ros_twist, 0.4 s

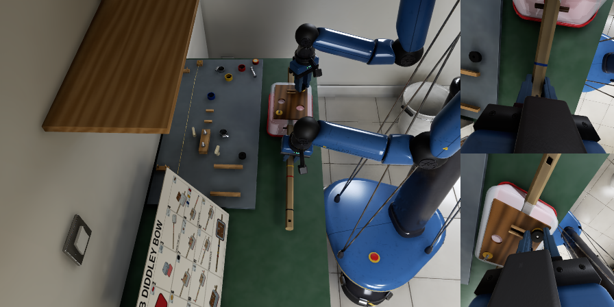R 329 -308 94, 0 0 -100, -92 -40 0, 26. L 444 -30 53, 9 -30 -95, -95 25 -17, 23. Base. Camera 687 723 1142, -4 -60 -80, -98 16 -8

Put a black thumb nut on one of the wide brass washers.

right_twist: {linear: {x: -0.001, y: -0.002, z: 0.000}, angular: {x: 0.00, y: 0.00, z: -2.08}}
right_gripper: {position: 0.020}
left_twist: {linear: {x: 0.000, y: 0.000, z: 0.000}, angular: {x: 0.00, y: 0.00, z: 0.00}}
left_gripper: {position: 0.012}
cmd_vel: {linear: {x: 0.000, y: 0.000}, angular: {z: 0.000}}
